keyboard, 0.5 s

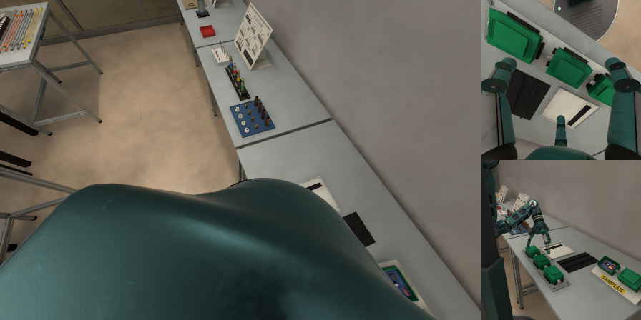R 255 711 -12, 5 100 -3, -33 4 94, 148, tips 0 -85 152, 73 42 153, -73 42 153. Base. Camera 859, 0 90 43, 100 0 0

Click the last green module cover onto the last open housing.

> r4
